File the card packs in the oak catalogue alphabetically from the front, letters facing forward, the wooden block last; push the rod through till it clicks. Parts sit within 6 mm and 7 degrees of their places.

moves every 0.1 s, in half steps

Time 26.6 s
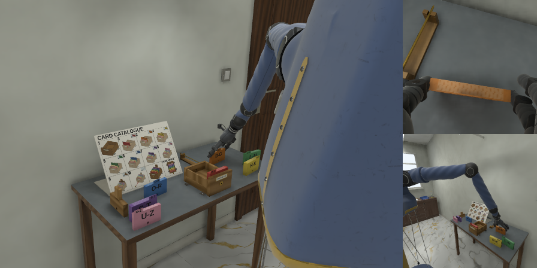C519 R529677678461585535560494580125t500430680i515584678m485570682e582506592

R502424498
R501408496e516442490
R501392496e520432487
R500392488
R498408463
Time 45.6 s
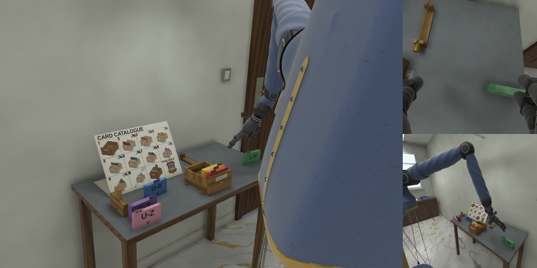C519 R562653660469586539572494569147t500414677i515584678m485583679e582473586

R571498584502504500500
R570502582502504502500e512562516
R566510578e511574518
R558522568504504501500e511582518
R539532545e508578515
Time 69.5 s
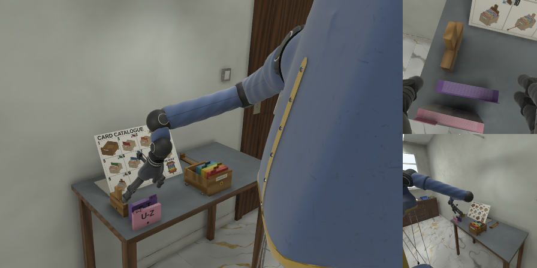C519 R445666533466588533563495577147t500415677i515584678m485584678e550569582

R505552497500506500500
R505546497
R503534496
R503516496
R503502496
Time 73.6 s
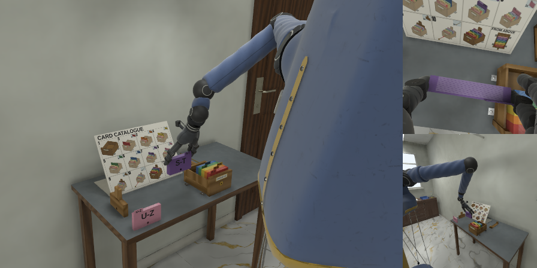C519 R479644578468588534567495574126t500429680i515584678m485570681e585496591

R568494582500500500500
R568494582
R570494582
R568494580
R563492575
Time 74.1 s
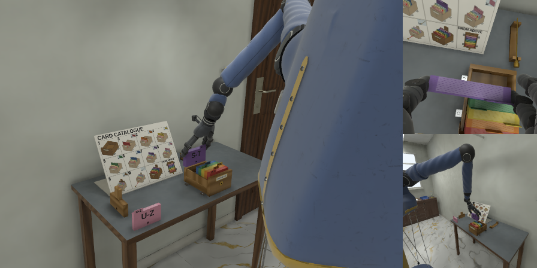C519 R498644603469589534567495574126t500429680i515584678m485570681e593478586

R554494566500502500500
R544494552
R531496533
R516494515
hold
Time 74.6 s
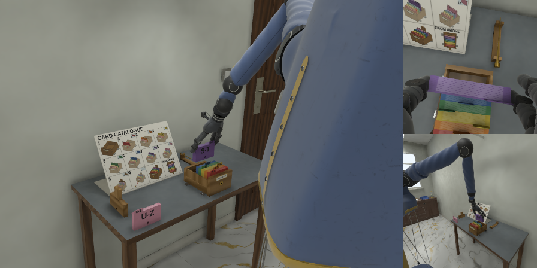C519 R507644615469589534567495574126t500429680i515584678m485570681e595472584

hold
R500496498502500500500
R496502497507500495500
R492508497512498490500
R492514497512498488500
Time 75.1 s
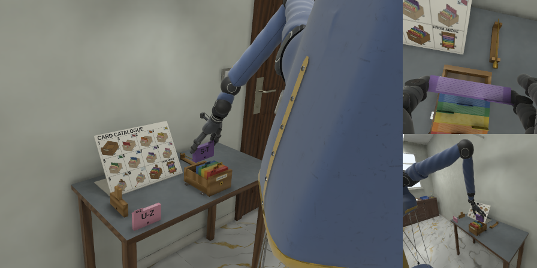C519 R507644615471588537567491574126t500429680i515584678m485570681e593475585

R494518497509500491500e490542515
R499522496507500495500
R501524496505500497500
R503528494503500496500
R501532494503500496500
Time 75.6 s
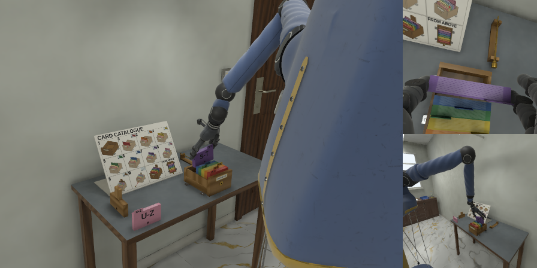C519 R506652615476587542566482573126t500429680i515584678m485570681e590483588

R501530494
R501524494
R499514494
R497508493500500502500
R502506498495500507500
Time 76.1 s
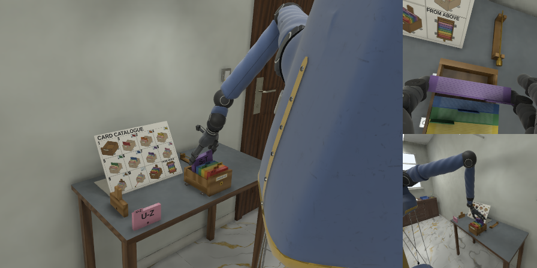C519 R505658614477587543565481573126t500429680i515584678m485570681e588489589

R510508502490500513500
R512512504490500513500
R512518504490500511500
R510524502494498509500
R511524498497498506500
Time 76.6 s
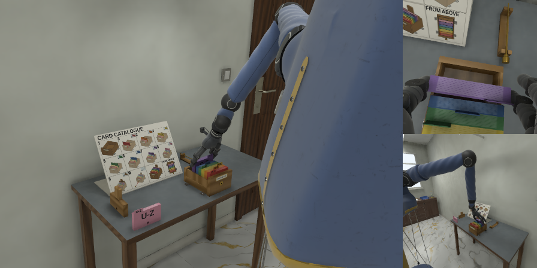C519 R507664615468588536566494575126t500429680i515584678m485570681e588489589

R509518493
R507512493
R505508495
R503504496
hold
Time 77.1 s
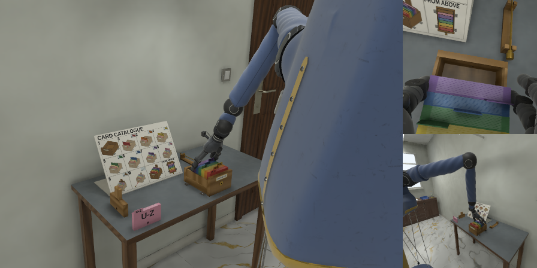C519 R508668615467588535566495575126t500429680i515584678m485570681e587491590

hold
R502498498t500511502m500485502
Rt500504501m500495501
Rt500499500i500501500m500501500
Rt500498500i500503500m500502500
Rt500497500i500504500m500503500
Rt500497500m500503500
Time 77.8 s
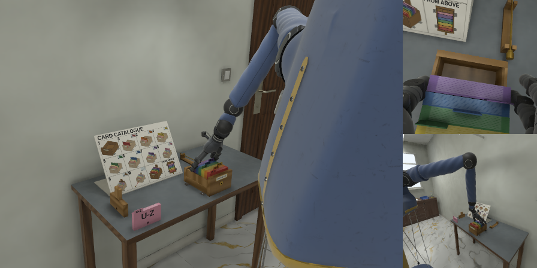C519 R508668615467588535566495575133t500425680i515588678m485574681e587492590

Rt500497500i500499500
R501492496t500493498i500496500m500505499
R501474496t500492497m500507498
R499452496m500507497
R493430483t500496498m500505498
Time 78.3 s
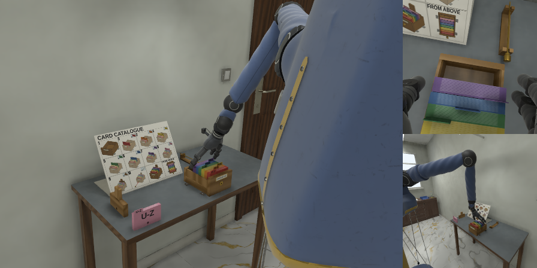C519 R508662614467588535566495575144t500417678i515584678m485581679e588488589

R481420465m500503499
R466440438500502500500t500498499e513484494
R451472417
R440494405
R440502405
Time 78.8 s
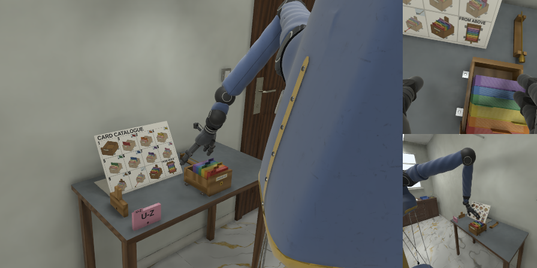C519 R496652595468588535567495574147t500414676i515584678m485584678e590485588

R441502403498502500500
R441500401
R441500401
R443500402
R443502404
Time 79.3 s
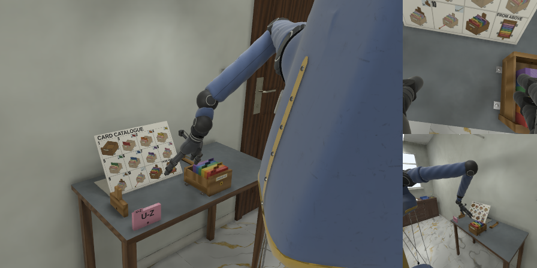C519 R483653572468588535567495574147t500414676i515584678m485584678e582504592

R441502403500502500500
R441502403
R441502401500502498500
R443500404
R446502408e411620484
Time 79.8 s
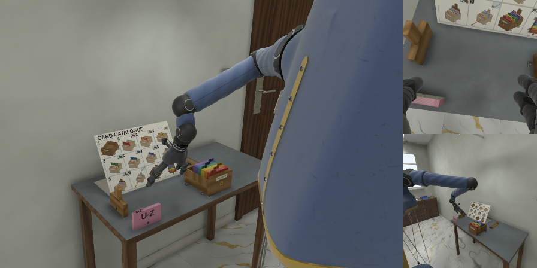C519 R466654545468588534568496573147t500414676i515584678m485584678e566535592

R459502429
R470500451
R481498465
R483500465
R481500465500502500500e458530485
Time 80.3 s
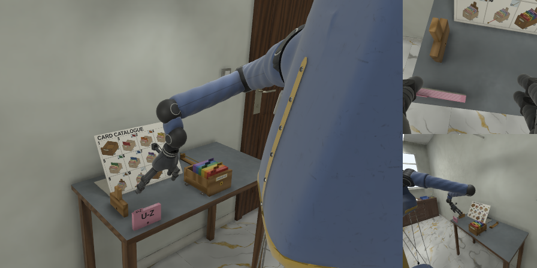C519 R459654533468588535568496573147t500414676i515584678m485584678e550552588

R481502465e449510488
R481506465e446494493
R483510465e443488491
R483510467e445488491
R483508465e447486491
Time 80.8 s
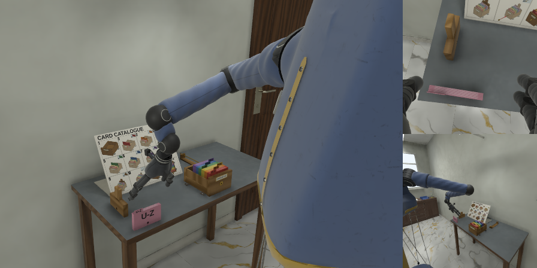C519 R454657524469588535568495573147t500414676i515584678m485584678e534553585

R485512467e451488490
R490522474500502500500e461492492
R494530485e475494494
R497518491
hold
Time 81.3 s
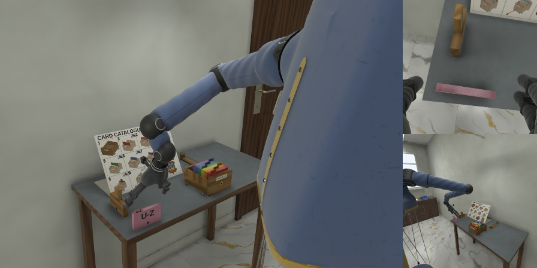C519 R451662520469588535569495572147t500414676i515584678m485584678e523552582

hold
hold
hold
R503498496
hold
hold
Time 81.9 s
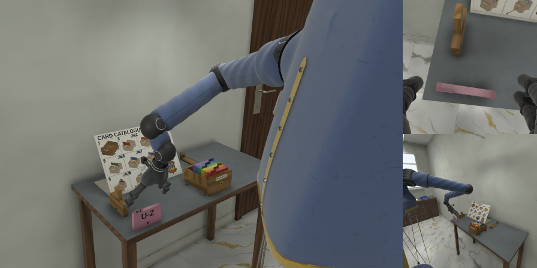C519 R451663520469588535569495572147t500414676i515584678m485584678e524552582

R503498494
R501514494e500492502
R501530494500500498500e492494499
R499542494e496502499
R501548494
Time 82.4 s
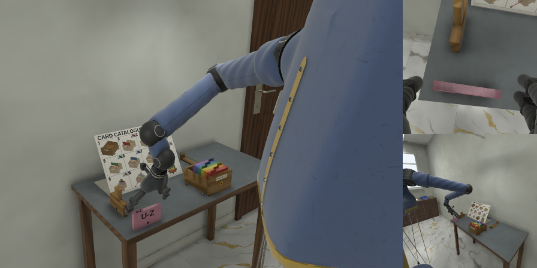C519 R451670519470589535569495572147t500414676i515584678m485584678e521552581

R501542496
R503532496
R505516497
hold
hold
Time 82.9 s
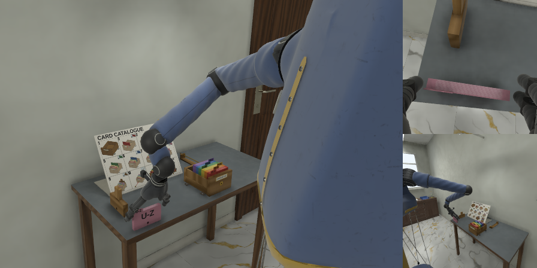C519 R451677519470589535569495572147t500414676i515584678m485584678e522555580

hold
Rt500502500m500497500
Rt500511503m500484504
Rt500511503m500484504
Rt500510502m500484503
Rt500506501m500484502
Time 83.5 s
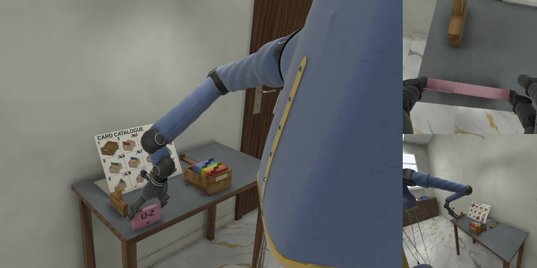C519 R451676519470589535569495572129t500425679i515584678m485569682e522555580

Rt500505500m500484501
Rt500507500m500484501
Rt500510501m500484501
Rt500515502m500484501
Rt500520503
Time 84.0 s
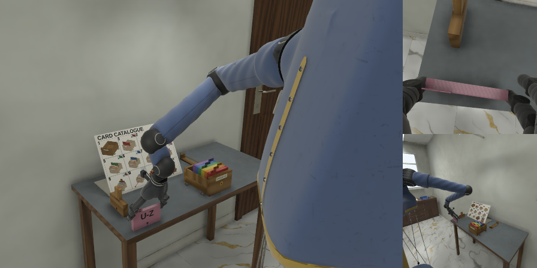C519 R451676519470589535569495572128t500425678i515584678m485566682e522555580

Rt500520503
hold
R500492498
R500474498
R501450496
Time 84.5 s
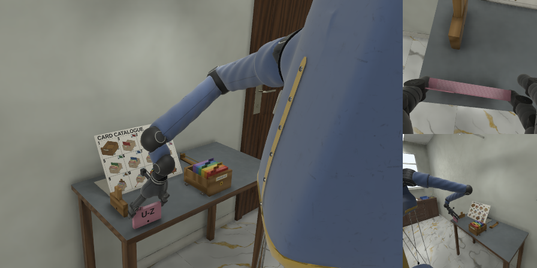C519 R451673519470589535569495572126t500429679i515584678m485570681e522554581

R501422496
R501404496
R502414498e500460512
R506434503e502460512
R505444505e498452512
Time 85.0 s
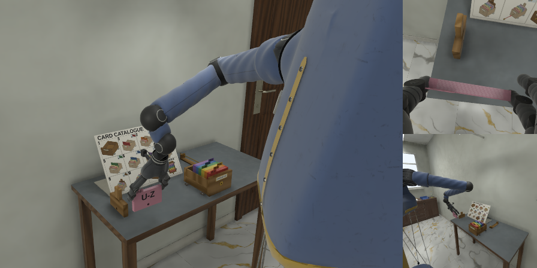C519 R452654520469589535569495573126t500429679i515584678m485570681e522545583

R505446505e494440511
R518450527e531430523
R537456561500500498500e597438538
R553470586e645454542
R559484597e664460536
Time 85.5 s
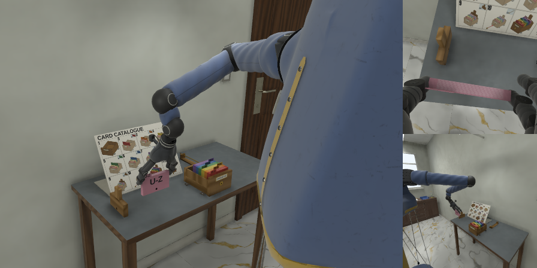C519 R459644535470589535569494573126t500429679i515584678m485570681e536531589

R557492598e664458526
R555494596
R555494596500498502500
R555494596
R557492598
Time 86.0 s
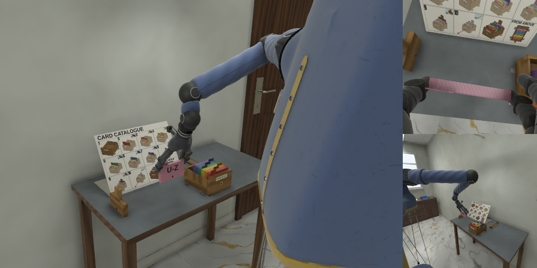C519 R472644559470589535568494573126t500429679i515584678m485570681e575520593

R557494596e630462485
R557494598500498500500e619468477
R557494598e607472479
R557494598
R557494598
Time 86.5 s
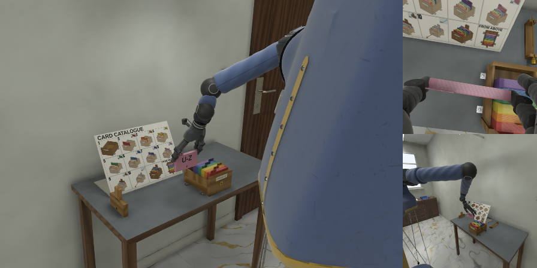C519 R487643588470589534567494574126t500429679i515584678m485570681e603511589

R557494596
R557494596e565480476
R554494592502498502500e558486477
R553494588e546488481
R541494571e531492487
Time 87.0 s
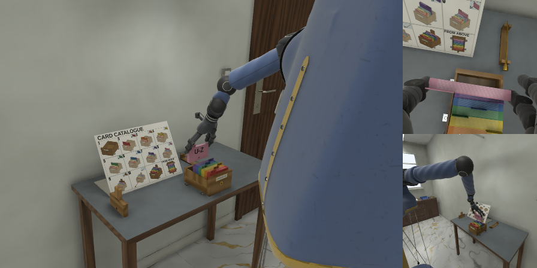C519 R500643614469589534567495574126t500429679i515584678m485570681e620505583

R530494551
R518494527
hold
hold
hold
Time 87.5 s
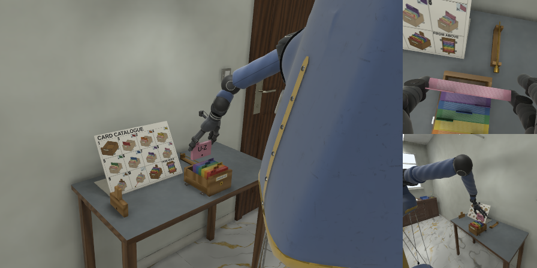C519 R503643619469588534567495574126t500429679i515584678m485570681e623504581

hold
R500498498
hold
hold
hold
R497502495505500493500
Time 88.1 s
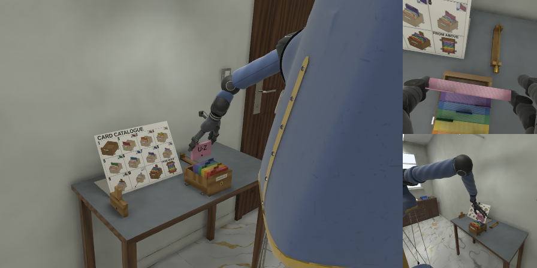C519 R503643619469589535567494574126t500429679i515584678m485570681e623504582

R493510495510498485500
R491518494512498486500
R496524497509500491500
R499528496505500495500
R501530496503500496500
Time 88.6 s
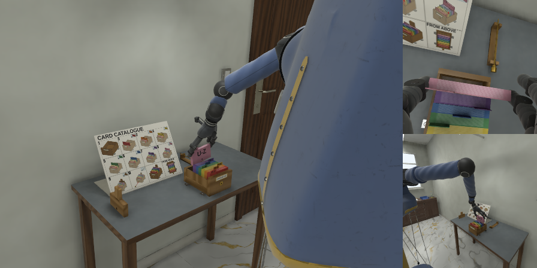C519 R502650619476588541565483574126t500429679i515584678m485570681e613506585

R503532494503500496500
R503534494503500496500
R501530494502500498500e474516510
R499524494e481514507
R499514494e485510506
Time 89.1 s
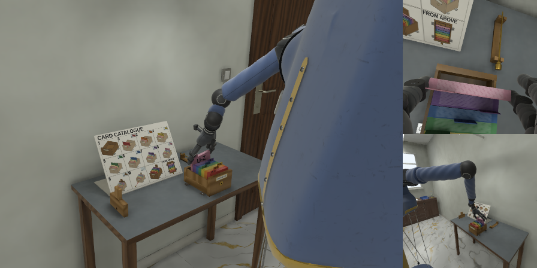C519 R502659618478588542565480574126t500429679i515584678m485570681e607509588

R497506493500500502500
R501506496495500507500
R508510501490500513500
R513512506490500513500
R514516504490500511500
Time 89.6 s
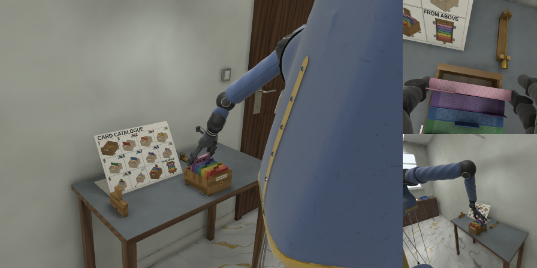C519 R503663618472589537566490575125t500429680i515584678m485570681e608508587

R512522500492500509500
R511526498
R509522493
R507512493
R507508493
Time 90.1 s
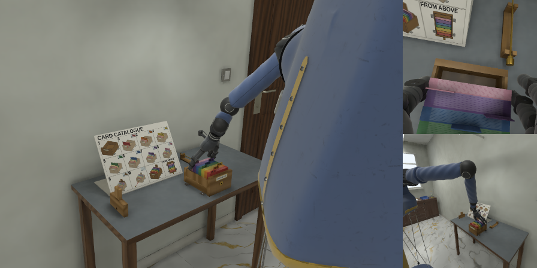C519 R504668618469589534566494575125t500430680i515584678m485571681e608509587

R507508495
hold
hold
R505506495t500507501m500490501
Rt500501500m500500501
Rt500498500i500502500m500501500
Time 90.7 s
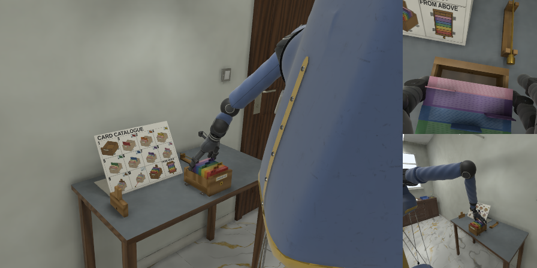C519 R504669618469589534566494575126t500429679i515584678m485572681e607509588

Rt500497500i500503500m500502500
Rt500497500i500504500m500503500
Ri500502500
Rt500498500i500498500m500501500
R500492498t500496500i500496500m500501500
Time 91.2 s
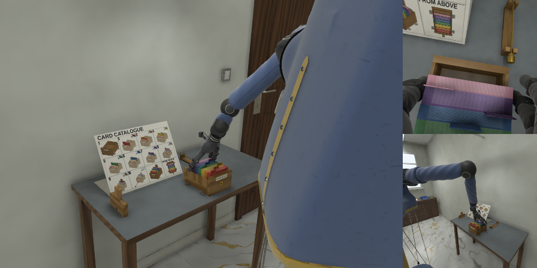C519 R505669618469589534566494575134t500424679i515587678m485575681e607509588

R500472498t500493499m500504498e517502495
R499450496t500493498m500506498
R492434489501504496500t500494498m500507498
R479430478501508492500
R450446455498520489500m500503499
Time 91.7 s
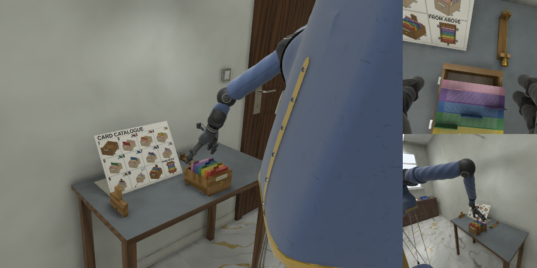C519 R503657616472589536568492573145t500416677i515585678m485582679e612507586

R427468439494532487500
R410486429494538489500
R407496426491542492500
R407502422490546496500
R409502423492548499500
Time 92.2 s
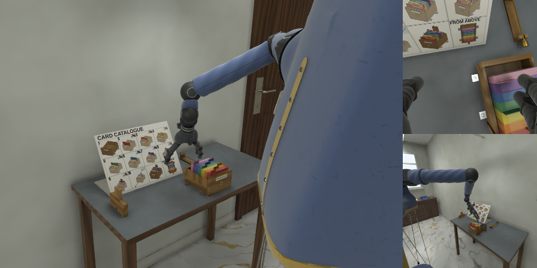C519 R480654596491593535590492543147t500415677i515585678m485584678e583517593

R411504421494548499500
R411506421496548499500e346540501
R411508423496548499500
R409506423496548499500
R411512421498548498500
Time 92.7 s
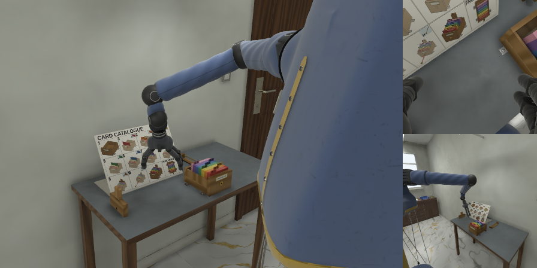C519 R457656576505595531600494501147t500415677i515585678m485584678e546528592

R411510421500548500500e347514467
R413510421500548500500e345492459
R411506423502548500500e344474450
R412508421502548498500e342474438
R413508425504546499500e347470429
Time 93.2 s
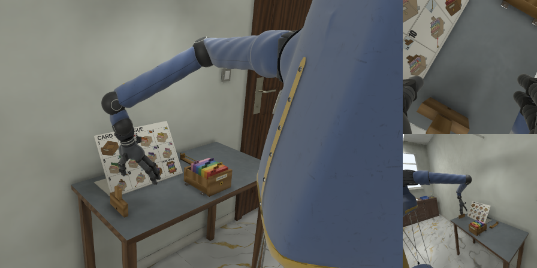C519 R435659555519594527591494458147t500415677i515585678m485584678e505526579

R418506428504544499500e357468422
R427504436506542499500e379476424
R443502450504532501500e407482436
R461502463504522501500e439498454
R481498481502512500500e468506475
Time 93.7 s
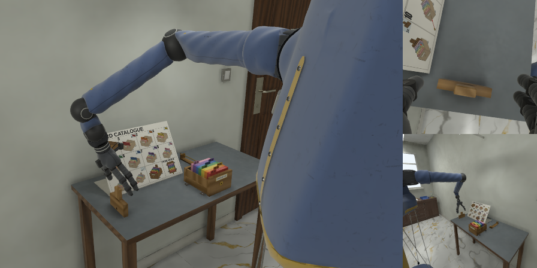C519 R419661542527593524574496433147t500415677i515585678m485584678e478519562

Re487508490
hold
hold
hold
hold
hold
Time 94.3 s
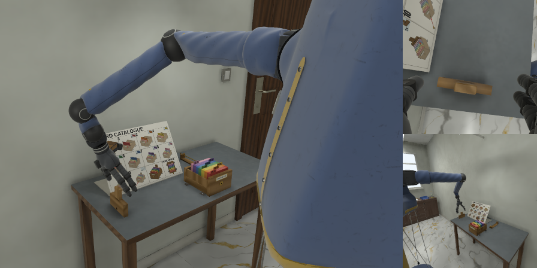C519 R419661542527593524574496432147t500415677i515585678m485584678e476519560

R504496499
hold
R502496498
hold
hold
R498518500
